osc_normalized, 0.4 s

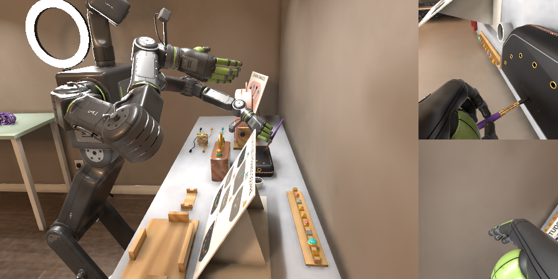R 412 -20 508, 45 89 -2, 82 -43 -38, 96, tips 15 -12 123, 21 106 124, 4 106 125, -13 107 122, -28 104 102. L 564 336 118, 82 3 -57, -6 100 -3, 0, tips 18 -35 106, 19 -54 108, 7 -45 63, -10 -43 56, -22 -42 51. Base. Camera 557 -863 577, -21 91 -35, 98 21 -5

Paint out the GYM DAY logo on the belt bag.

[-0.001, 0.002, 0.000, 0.000, 0.000, 0.000, -1.00, 0.000, 0.000, 0.000, 0.000, 0.000, 0.000, 0.000, 0.000, 0.000, 0.000, 0.000, 0.000, 0.000, 0.000, 0.000, 0.013, -0.153, 0.003, 0.000, 0.000, 0.000, 1.00, 0.000, 0.000, 0.000, 0.000, 0.000, 0.000, 0.000, 0.000, 0.000, 0.000, 0.000, 0.000, 0.000, 0.000, 0.000, 0.000, 0.000, 0.000]
